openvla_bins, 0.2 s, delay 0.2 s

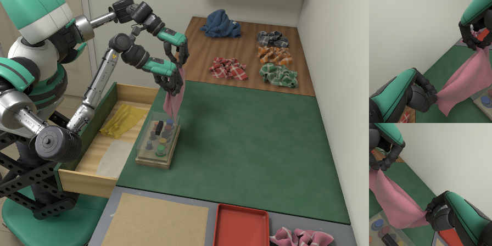R -42 -101 1048, 22 80 55, 97 -22 -6, 0, tips 18 45 121, 24 58 125, 5 53 124, -10 43 56, -22 42 51. L -14 -215 1197, 23 80 55, -92 -1 40, 0, tips 16 -33 123, 22 -46 124, 6 -43 123, -10 -43 56, -22 -42 51. Base. Camera 1643, 5 -79 -60

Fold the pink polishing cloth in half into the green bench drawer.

128 128 128 128 128 128 0 128 128 128 128 128 128 128 128 128 128 128 128 128 128 128 128 128 128 128 128 128 0 128 128 128 128 128 128 128 128 128 128 128 128 128 128 128 118 123 128
